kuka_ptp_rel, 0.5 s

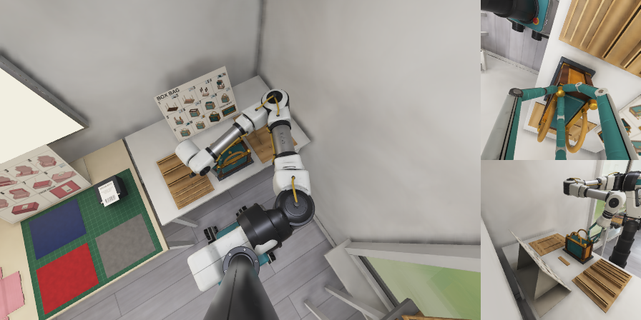R joints 86 32 -101 133 82 -100 110, 383 -105 148, -1 -31 -95, 99 -11 3, 15, tips 0 -14 199, 13 3 199, -13 7 199. Torso joints 434. Base. Camera 30 -33 1127, 31 -18 -93, -50 -87 0

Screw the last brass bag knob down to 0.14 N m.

PTP_REL {A1 -2.52, A2 0.36, A3 1.81, A4 0.05, A5 -1.52, A6 -1.73, A7 44.50}
GRIP(0.0)
SET_index({index_x -1.7, index_y 3.8, index_z -0.5})
SET_torso({t1 3.0})
